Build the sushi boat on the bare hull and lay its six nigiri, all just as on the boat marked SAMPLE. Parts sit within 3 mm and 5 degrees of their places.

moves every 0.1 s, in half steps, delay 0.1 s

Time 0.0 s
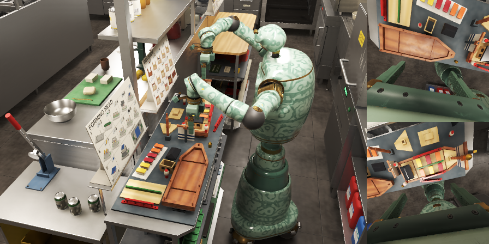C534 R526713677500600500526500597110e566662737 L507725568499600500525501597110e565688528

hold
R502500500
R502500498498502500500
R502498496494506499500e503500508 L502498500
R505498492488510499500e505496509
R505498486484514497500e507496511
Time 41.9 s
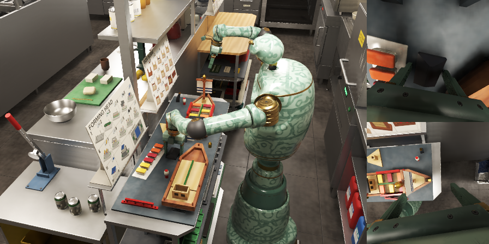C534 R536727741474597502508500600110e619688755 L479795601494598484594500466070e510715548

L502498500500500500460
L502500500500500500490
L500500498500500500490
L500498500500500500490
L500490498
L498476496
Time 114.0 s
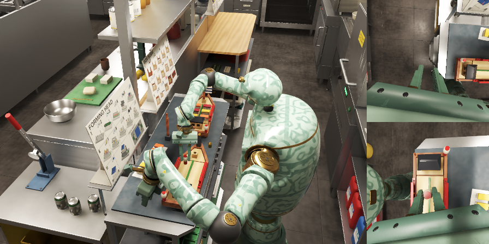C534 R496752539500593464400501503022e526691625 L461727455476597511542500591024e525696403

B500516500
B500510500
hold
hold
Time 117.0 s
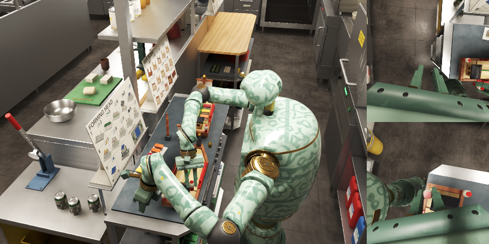C534 R503761502509592461402501479022e515703591 L460727449476597511542500591024e523696395

R501546490498492501500
R500524500
R499508503
hold
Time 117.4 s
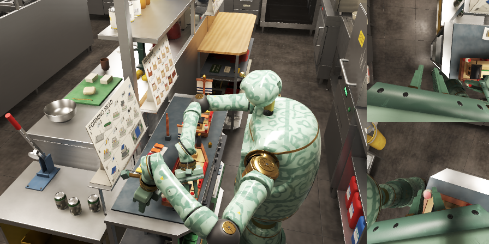C534 R503769499511591460404500473022e515708590 L460727449476597511542500591024e523696395

hold
hold
R503502501
R504506503
R504508503501500502500
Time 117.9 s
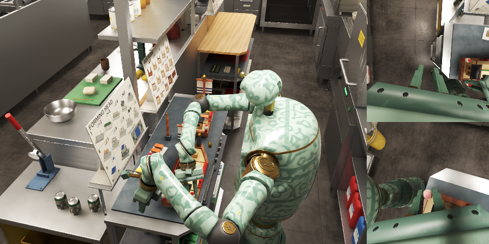C534 R503770499511591461404500473022e515708590 L460727449476597511542500591024e523696395

R502508503
R501508502
R503510501
R502510499
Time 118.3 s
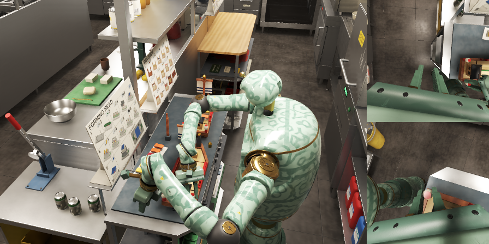C534 R503772500510592461404500474022e515709590 L460727449476597511542500591024e523696395

R500508500
R500510500
R502510499
R502510499
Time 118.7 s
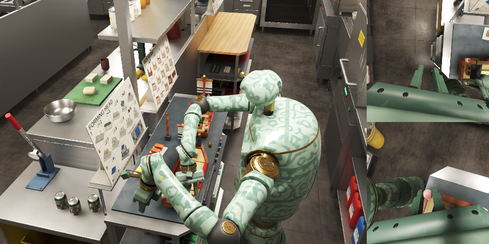C534 R503774500510592461404500474022e515710590 L460727449476597511542500591024e523696395

R502510499
R502510499
R502510499
hold
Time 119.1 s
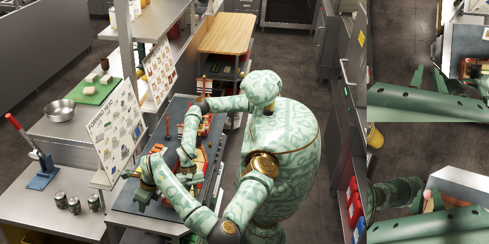C534 R503776500510592461404500474022e515712589 L460727449476597511542500591024e523696395

hold
R500500500
hold
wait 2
R502500499500500500511
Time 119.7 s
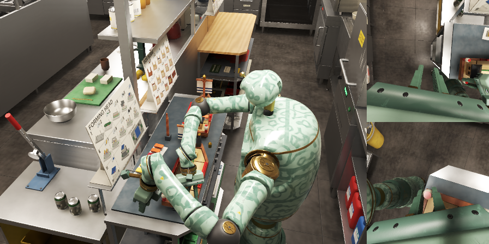C534 R503776500511591461404500473022e515712589 L460727449476597511542500591024e523696395

hold
R500498500
R498480508
R496456521
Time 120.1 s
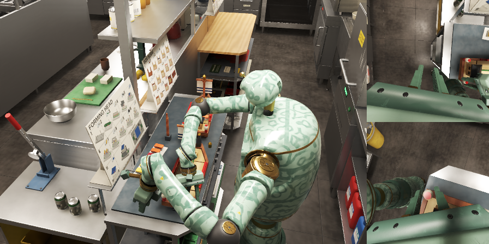C534 R503775500511591461404500473033e515711590 L460727449476597511542500591024e523696395

R490436540503502501500
R486426561504506500500
R480434587507508501500
R471450612509512500500
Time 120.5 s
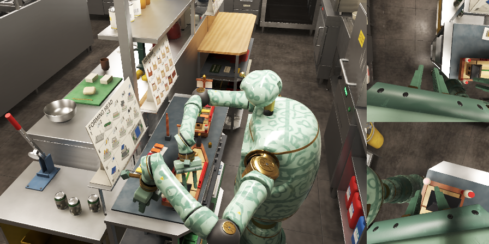C534 R500761513508593463403500477033e517701601 L460727449476597511542500591024e523696395

R467466626511514499500
R468476630512514500500
R466482631512512500500
R464482632512514500500
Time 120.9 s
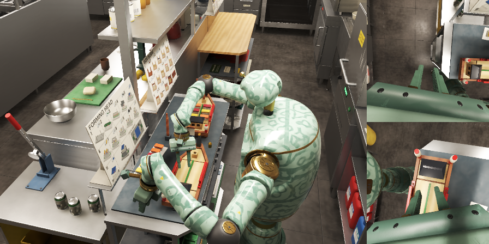C534 R493755540504595469401500487033e525695620 L460727449476597511542500591024e523696395

R464482632512514500500e548474565
R464484632513514499500e544480553
R466484631513514499500e543486547
R466484631513516499500
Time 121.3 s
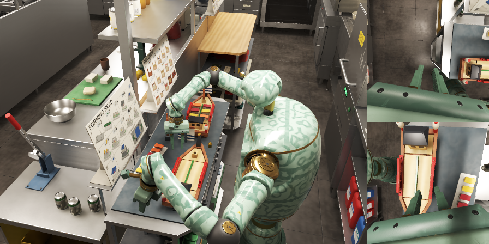C534 R485751568501597477400501498033e535691632 L460727449476597511542500591024e523695395

R465484634513516499500
R465486634513514499500
R468488635513514499500
R472488637515516498500
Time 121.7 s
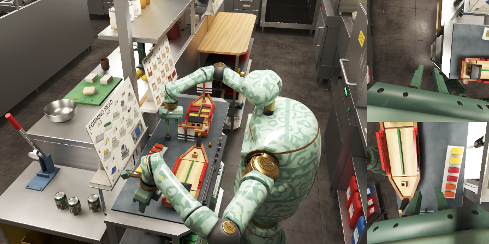C534 R478748597500599485400501509033e542690639 L460727449476597511542500591024e523695395

R473492636515516498500
R475494631516514500500
R480500619515514498500e503496501
R485502600513512499500
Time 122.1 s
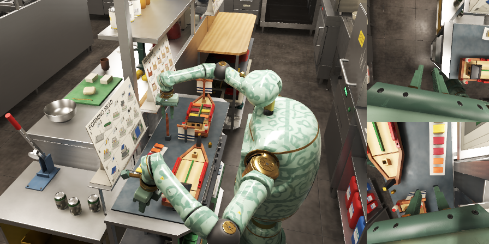C534 R473747624500600495402501520033e544690640 L460727449476597511542500591024e523695395

R489502579509508500500
R495506556506504499500
R497504531504502500500
R498502513503502501500
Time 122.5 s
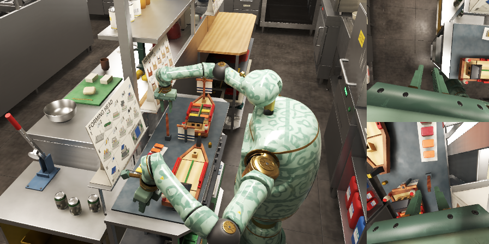C534 R471747637500600499403501524033e543691640 L460727449476597511542500591024e523695395

hold
hold
R501522497500504500500
R500546496500508500500
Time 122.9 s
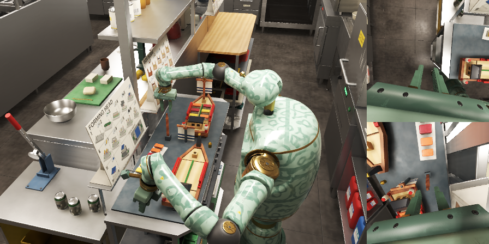C534 R471748637500600500403500525033e543691640 L460727449476597511542500591024e523695395

R501562497
R499566498501504502500
R500554500
R502538499
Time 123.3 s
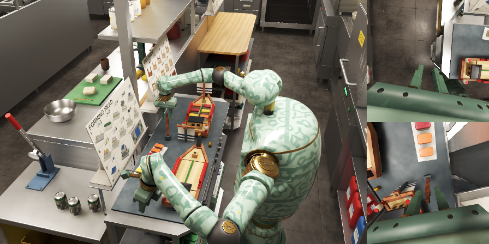C534 R471761637500600500404500529033e542697640 L460727449476597511542500591024e523695395

R502518499
hold
hold
R500500500500500500467
hold
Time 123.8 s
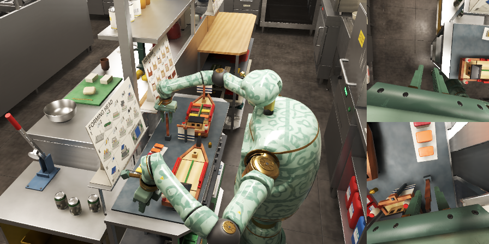C534 R471765636500600500404500529033e542700641 L460727449476597511542500591024e523695395

hold
hold
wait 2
R502494499
R502478499
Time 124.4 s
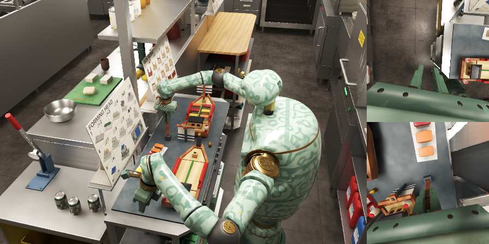C534 R471765636500600500404500529011e542700640 L460727449476597511542500591024e523695395

R500456500
R502430499
R505412493e509448500
R529424458500498500500e525448511
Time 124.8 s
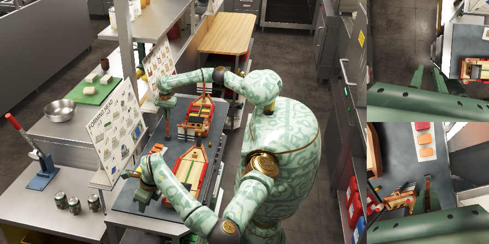C534 R471754636499600500404499529011e544692641 L460727449476597511542500591024e523695395

R555450423
R572470403499498498500
R577482392498496497500
R577488392
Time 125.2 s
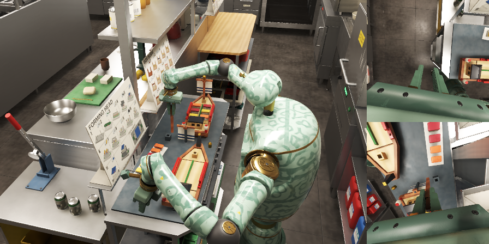C534 R481744622498600501404498528011e550686644 L460727449476597511542500591024e523696395

R577486392
R576482393498498497500
R575480396
R566488408499498498500
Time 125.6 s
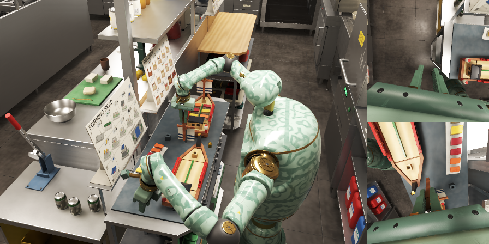C534 R498740597499600501404499526011e552679643 L460727449476597511542500591024e523696395

R554498424497498499500
R535516453
R516528480499498498500
R505522493499498498500
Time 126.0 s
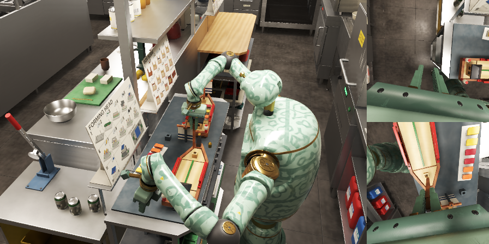C534 R508741584500600500403500525011e550678641 L460727449476597511542500591024e523696395

R501508497
hold
hold
R502502499
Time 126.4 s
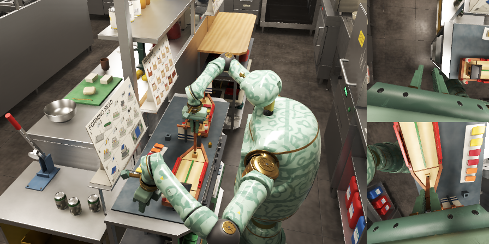C534 R508743583500600500403500525011e549679641 L460727449476597511542500591024e523696395

R502508499
R502510499
R503510501
R503508501
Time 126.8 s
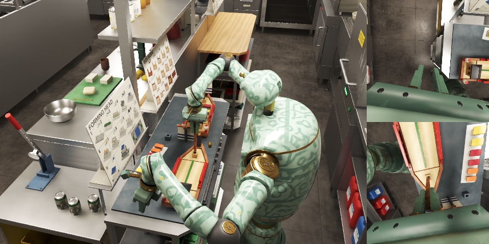C534 R508745583500600500403500524011e549680641 L460727449476597511542500591024e523696395

R500508500
R500508500
R500508500
R502508499
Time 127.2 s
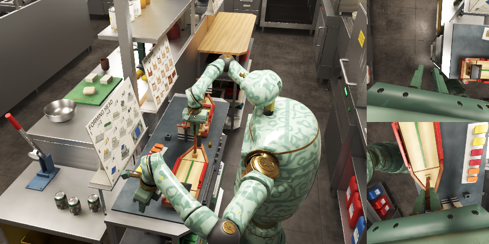C534 R508747583500600500403500524011e549680641 L460727449476597511542500591024e523696395

R503510501
R501510502
R499508498
R500508496502500499500e494492494
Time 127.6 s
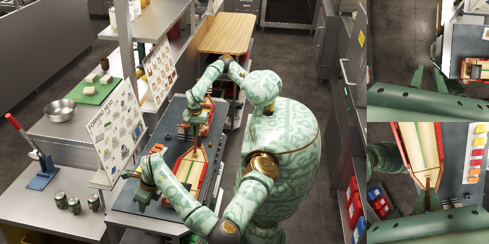C534 R508749583500600500403500524011e548682641 L460727449476597511542500591024e523696395

R500508496504500500500e490492490
R500506496504500500500
R500508496504500500500
R501510497
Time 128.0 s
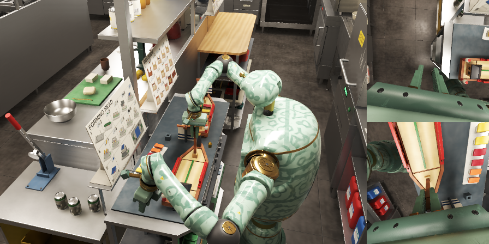C534 R508751582500600502403500525011e546681640 L460727449476597511542500591024e523696395

R501508497503500498500
R501506497
R502504499500500500500
R502502503497500502500
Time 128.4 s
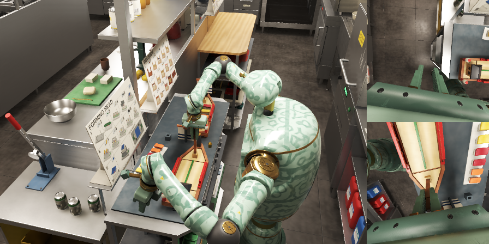C534 R508753582502600505403500524011e544681638 L460727449476597511542500591024e523696395

R503500505495500503500
R503500505494500501500
R502500503496500500500
hold
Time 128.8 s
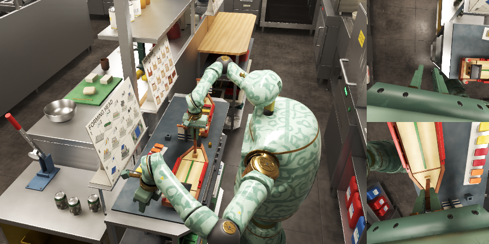C534 R508753582500600501403500524011e547683641 L460727449476597511542500591024e523696395

R500500500
hold
R500500500500500500526
hold
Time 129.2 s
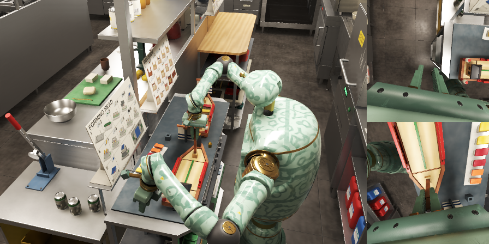C534 R508753583500600501403500524012e547683641 L460727449476597511542500591024e523696395

hold
hold
R503496501
R503476501
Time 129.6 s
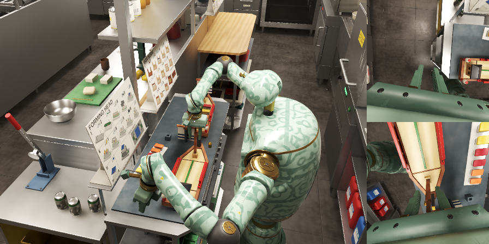C534 R508753583500600501403500524037e547683641 L460727449476597511542500591024e523696395

R502450499
R501426497
R499414503500504500500
R494436531500524500500
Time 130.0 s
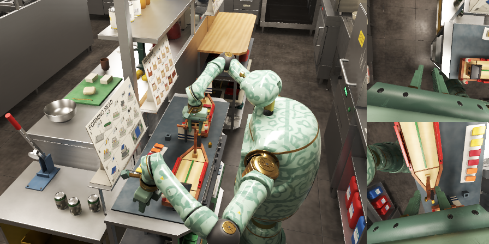C534 R508739583500600501403500525037e550675640 L460727449476597511542500591024e523696395

R489470561500548500500
R486506581499560498500
R483528588498562501500
R482540583498562501500
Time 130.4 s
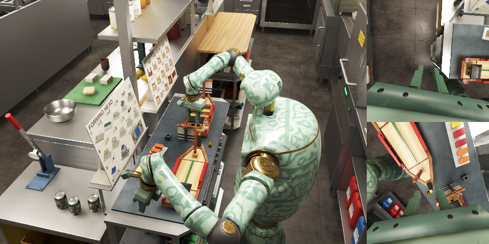C534 R505738598500600499421500561037e559676646 L460727450476597511542500591024e523696395

R482548579500564500500
R483552572500564500500
R484554566500562500500
R484556562498562501500
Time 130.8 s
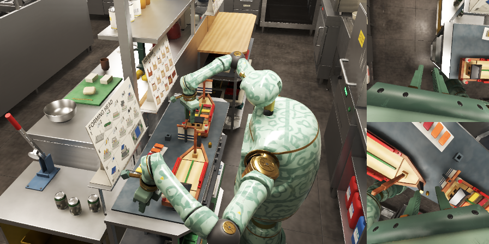C534 R502747612500600498453502588037e563680649 L460727449476597511542500591024e523696395

R485554559498564501500
R486550556497562499500
R485544552497558499500
R488534544497554499500
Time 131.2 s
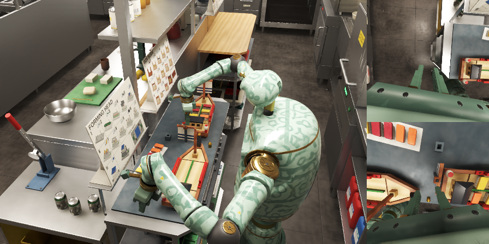C534 R499759625500600496498504600037e564686651 L460727449476597511542500591024e523696395

R493522532500544500500e503518505
R495510516500524500500e502514503
R500502504500508500500e503500501
hold
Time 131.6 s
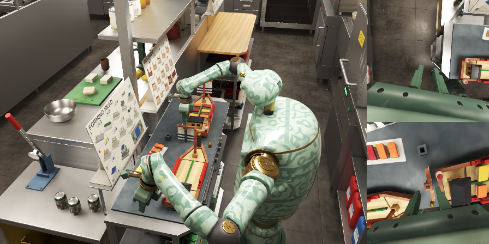C534 R497763631499600495525505597037e564689652 L460727449476597511542500591024e523695395

hold
hold
hold
R498514501
R497528499
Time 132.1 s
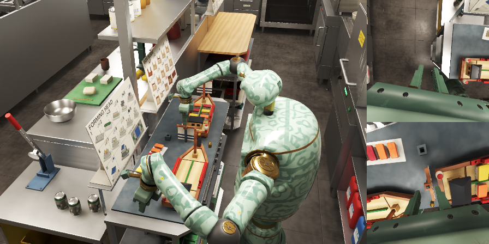C534 R497763631499600495525505597037e564689652 L460727449476597511542500591024e523695395

R497536499
R500536500
R502530499
R502520499
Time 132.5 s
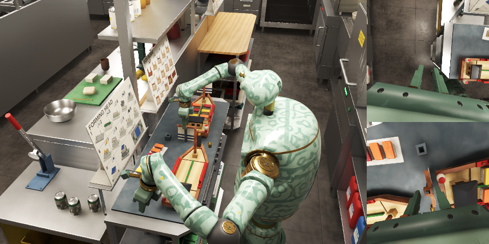C534 R497770631500600495525505597037e563692652 L460727449476597511542500591024e523695395

R501510497
R500502500
R500500500
hold
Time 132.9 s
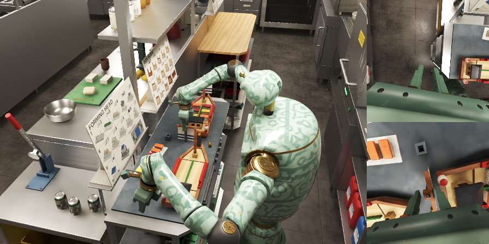C534 R497773631499600496525504597037e562693652 L460727449476597511542500591024e523695395

R502500499501500502463
hold
hold
R499498498
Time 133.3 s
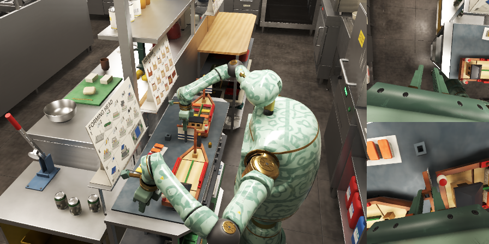C534 R497773631499600496525504597022e562693652 L460727450476597511542500591024e523695395

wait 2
R501496497
R501478497
R501458497497500499500
R499434498
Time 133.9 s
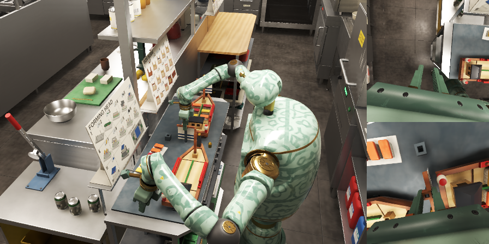C534 R497770631499600496525504597022e563692652 L460727450476597511542500591024e523695395

R499416498
R502398495500500500500
R507392487
R523408455501502497500
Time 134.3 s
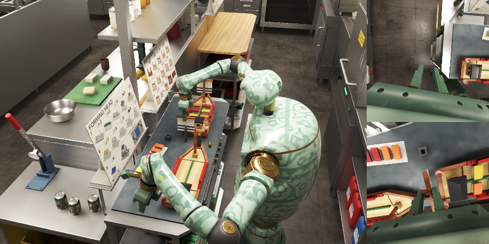C534 R497752630499600497525503597022e566684652 L460727450476597511542500591024e523695395

R540434420503504498500e509450488
R550456401
R550468396503500496500
R542476394
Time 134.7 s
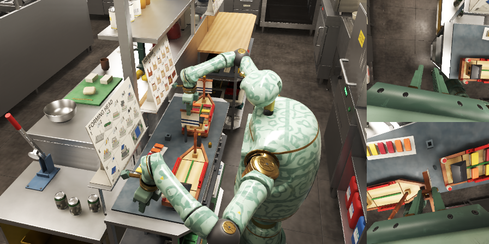C534 R505739613499600499527501596022e567674649 L460727449476597511542500591024e523695395

R529484397499498498500
R516492406500498500500
R506498421500498500500
R498502439
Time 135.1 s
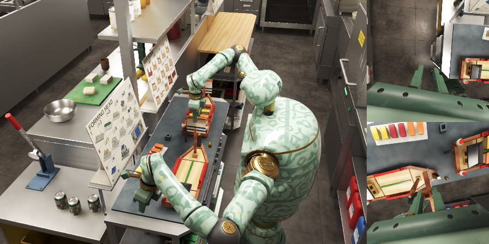C534 R510736595500600500526500597022e561668644 L460727449476597511542500591024e523695395

R494504457
R494502478
hold
R502500499
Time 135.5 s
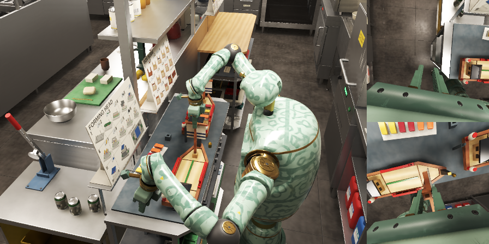C534 R509737585500600500525500597022e555666638 L460727449476597511542500591024e523695395

hold
hold
hold
R502500499
R501504497
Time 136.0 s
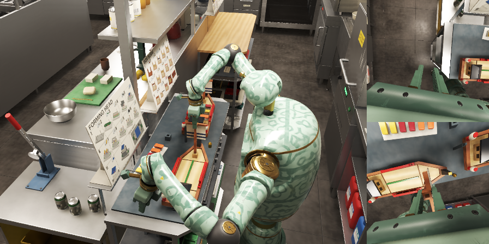C534 R509737585500600500525500597022e555666638 L460727449476597511542500591024e523695395

R500506496
R500506496499502503500
R500506496
R501508497
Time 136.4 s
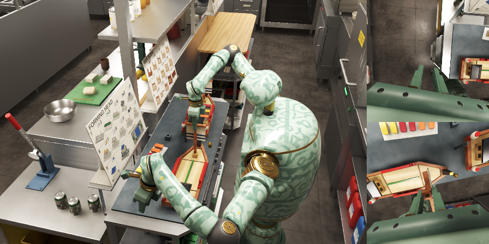C534 R509738584499600500526501597022e554666638 L460727449476597511542500591024e523696395

R502510499
R500510500
R500508500
R502508499
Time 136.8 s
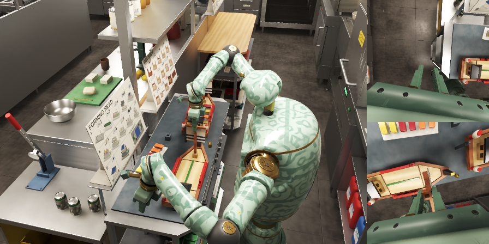C534 R509740584499600500526501597022e553667638 L460727449476597511542500591024e523696395

R503510501
R501510502
R500510500
R500508500
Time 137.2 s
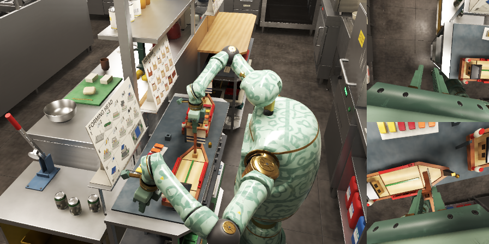C534 R509743584499600500526501597022e553668639 L460727449476597511542500591024e523695395

R500508500
R500508500
R502510499
R502510499
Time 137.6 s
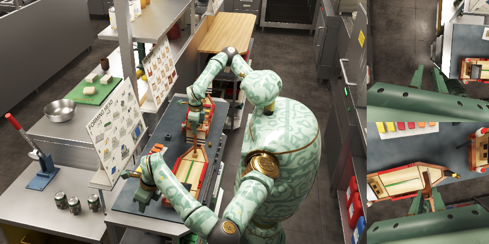C534 R509745584499600500526501597022e552669639 L460727449476597511542500591024e523695395

R500510500
R501508502
R501506502
hold
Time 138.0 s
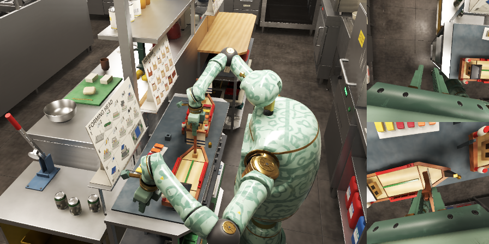C534 R509747584499600500526501597022e551670639 L460727449476597511542500591024e523695395

hold
R500500500500500500520
hold
hold
R502500499
